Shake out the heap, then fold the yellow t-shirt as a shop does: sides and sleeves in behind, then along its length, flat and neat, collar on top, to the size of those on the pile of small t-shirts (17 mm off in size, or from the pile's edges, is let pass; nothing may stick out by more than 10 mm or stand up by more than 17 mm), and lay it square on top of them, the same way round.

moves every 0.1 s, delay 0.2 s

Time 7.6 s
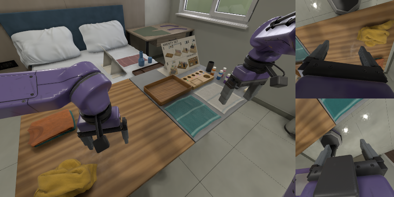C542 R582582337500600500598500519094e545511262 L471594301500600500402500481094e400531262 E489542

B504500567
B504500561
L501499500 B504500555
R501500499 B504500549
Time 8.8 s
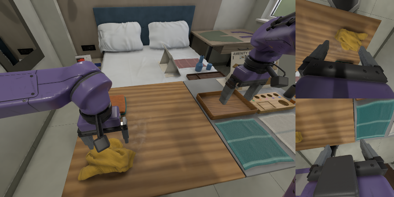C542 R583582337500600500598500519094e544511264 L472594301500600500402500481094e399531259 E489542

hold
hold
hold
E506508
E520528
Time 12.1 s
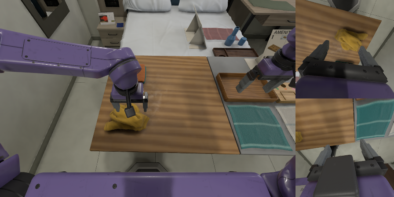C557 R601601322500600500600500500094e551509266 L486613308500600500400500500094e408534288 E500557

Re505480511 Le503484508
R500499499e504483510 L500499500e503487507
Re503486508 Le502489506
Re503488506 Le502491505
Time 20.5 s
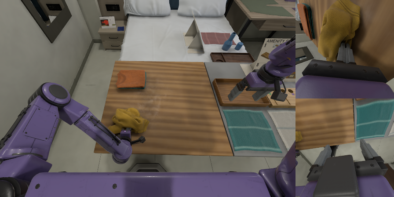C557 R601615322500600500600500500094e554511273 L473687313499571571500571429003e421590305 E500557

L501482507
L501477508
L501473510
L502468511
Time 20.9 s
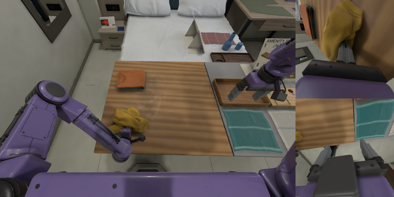C557 R601615322500600500600500500094e554511273 L473684314499571571500571429003e420588306 E500557

L503464513
L504459515
L505456517
L506453519e484468494
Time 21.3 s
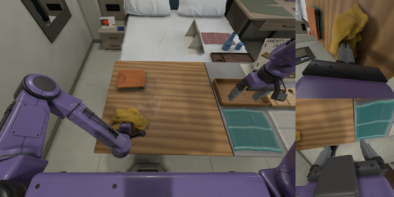C557 R601615322500600500600500500094e554511273 L474674318499571570501570429003e417580306 E500557

L507452519e484472492
L507452519e485472491
L508452519
L508452519
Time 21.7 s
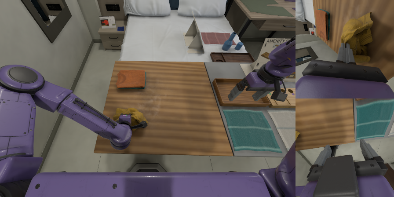C557 R601615322500600500600500500094e554511273 L476660323499571570500570429003e412570304 E500557

L509451518
L509451517
L509451516
L508451514
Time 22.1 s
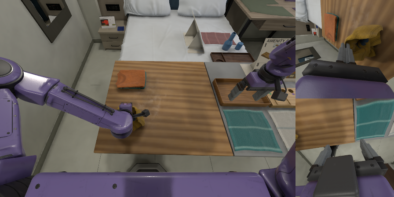C557 R601614322500600500600500500094e554511273 L478644329499571570500570429003e408561301 E500557

L507451512
L507450510501500500500
L506450509502501500500
L506449508503501500500
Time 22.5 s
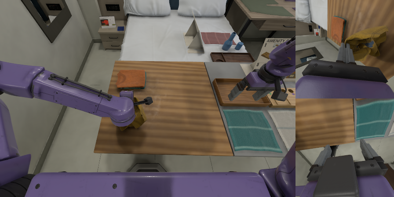C557 R601614322500600500600500500094e554511273 L481628334499571570500570429003e406552298 E500557

L505449507504502500500
L505449506504502500500e493484488
L505449506504502500500
L505449506
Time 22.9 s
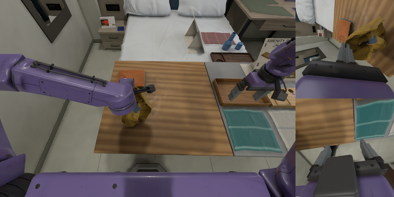C557 R601614322500600500600500500094e554511273 L483612337500569572500572431003e404545293 E500557

L505449507503502500500
L505448506504502500500
L505448505504502500500
L504447505504502499500
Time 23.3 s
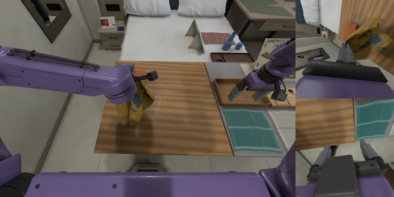C557 R601615322500600500600500500094e554511273 L484596339502567575499575433003e402541290 E500557

L504447504504502499500
L504447504504502500500
L504448504504502500500
L504450503504501500500
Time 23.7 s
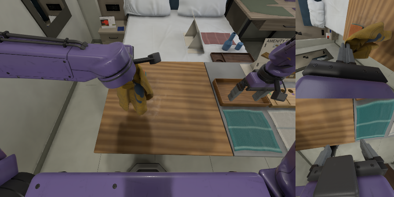C557 R601615322500600500600500500094e554511273 L486580341504563577498577437003e401536285 E500557

L503453502503501500500
L503458502503501500500
L502462501503501500500
L502468501
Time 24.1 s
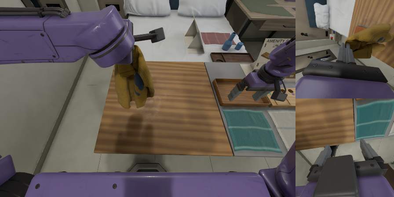C557 R601615322500600500600500500094e554511273 L487564342505560580496580440003e402531282 E500557

L501472500502501500500
L501478500502501500500
L501483500
L500489500
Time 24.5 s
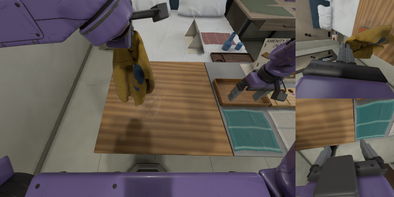C557 R601615322500600500600500500094e554511273 L487552342506558581496581442003e403528279 E500557

hold
hold
L500499500
hold
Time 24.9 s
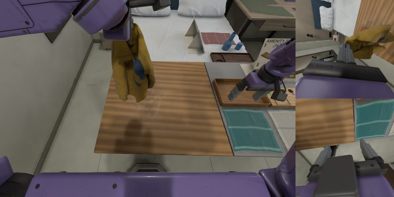C557 R601615322500600500600500500094e554511273 L488548342506558582496582443003e403526278 E500557

hold
hold
hold
hold
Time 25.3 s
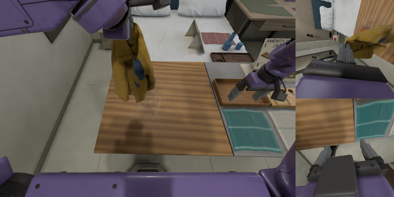C557 R601615322500600500600500500094e554511273 L488548342506558582496582443003e403526278 E500557

hold
hold
hold
hold
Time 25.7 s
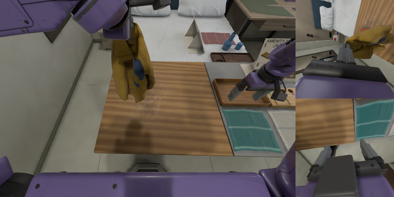C557 R601615322500600500600500500094e554511273 L488548342506557582496582443003e403526278 E500557

hold
hold
hold
hold
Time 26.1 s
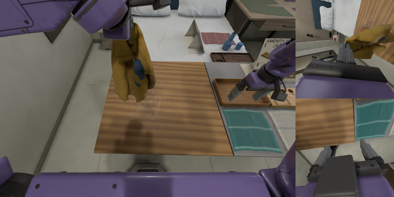C557 R601615322500600500600500500094e554511273 L488548342506558582496582443003e403526278 E500557

hold
hold
hold
hold
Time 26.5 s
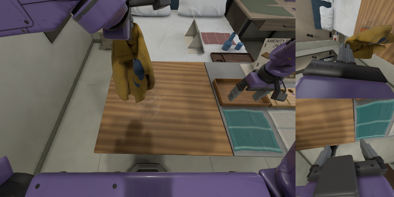C557 R601615322500600500600500500094e554511273 L488548342506557582496582443003e403526278 E500557

hold
hold
hold
hold
hold
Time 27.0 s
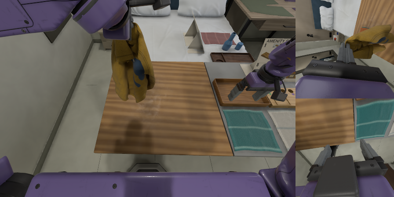C557 R601615322500600500600500500094e554511273 L488548342506557582496582443003e403526278 E500557

hold
L500499503
L500499507
L499498513
L499497518e502506508
L498496522
L498496525
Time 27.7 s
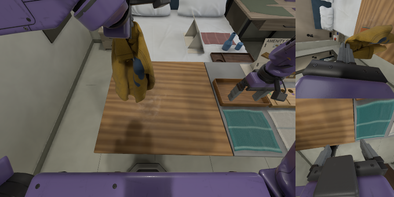C557 R601615322500600500600500500094e554511273 L488548344506558582496582443003e403527279 E500557

L498496527
L498496528
L498495527
L498495527
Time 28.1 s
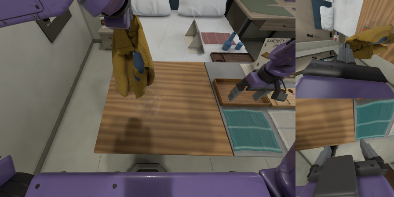C557 R601615322500600500600500500094e554511273 L487547351506558581496582442003e405528281 E500557

L498495527
L498495528
L498496528
L498496527
